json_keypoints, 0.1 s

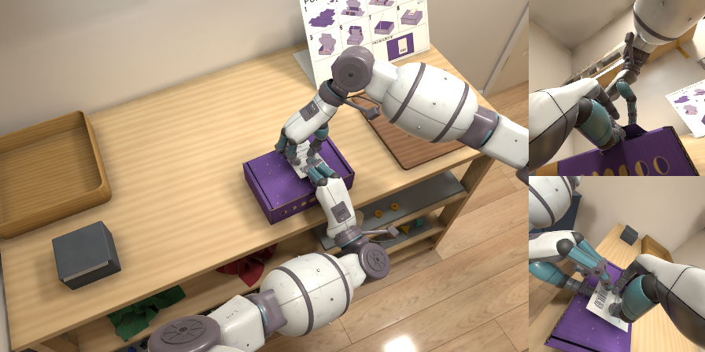R 751 57 912, 1 2 -100, 3 100 2, 20, tips 22 37 153, 30 78 155, 6 78 154. L 699 55 916, 95 3 -31, -30 -17 -94, 12, tips 21 -35 152, 23 -79 154, 9 -55 87. Base. Camera 187 352 1808, 51 -17 -84, -39 -92 -5
{"right": {"points": [749.5, 54.8, 1031.7, 750.6, 36.5, 911.4, 751.6, 76.8, 912.0], "thumb": [22.0, 37.4, 153.2], "index": [30.1, 77.9, 154.7], "middle": [6.0, 78.3, 154.2]}, "left": {"points": [585.1, 51.7, 952.3, 694.6, 52.2, 900.8, 704.0, 57.7, 930.4], "thumb": [21.4, -34.6, 152.5], "index": [23.4, -78.7, 154.3], "middle": [8.7, -54.6, 86.8]}, "base": [0.0, 0.0, 0.000]}

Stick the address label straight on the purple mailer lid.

{"right": {"points": [750.8, 56.0, 1016.7, 751.2, 37.8, 896.4, 752.2, 78.0, 897.1], "thumb": [21.1, 37.5, 153.4], "index": [30.1, 77.8, 154.7], "middle": [6.0, 78.4, 154.7]}, "left": {"points": [585.3, 52.1, 949.7, 693.7, 52.0, 894.8, 705.1, 58.6, 930.4], "thumb": [21.2, -28.8, 152.7], "index": [23.3, -79.6, 154.3], "middle": [8.7, -54.6, 89.2]}, "base": [0.0, 0.1, 0.000]}
